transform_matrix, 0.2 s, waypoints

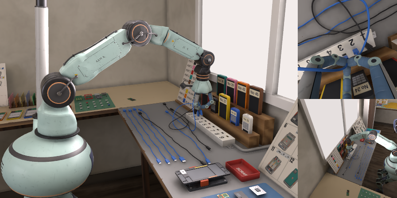R 620 34 80, -1 9 -100, 86 50 3, 1, tips 0 -9 132, 4 4 133, -9 4 131. Base. Camera -63 -1049 515, 34 89 -29, 93 -37 -4
matrix: -0.503 0.864 -0.012 0.620 0.860 0.502 0.091 0.034 0.085 0.035 -0.996 0.080; gripper: 0.001; thumb: 0.000 -0.009 0.132; index: 0.004 0.004 0.133; middle: -0.009 0.004 0.131
base: 0.000 0.000 0.000

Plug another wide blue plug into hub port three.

matrix: -0.418 0.908 -0.004 0.620 0.905 0.416 0.092 0.035 0.085 0.035 -0.996 0.080; gripper: 0.000; thumb: 0.000 -0.007 0.131; index: 0.000 0.000 0.130; middle: -0.007 0.004 0.130
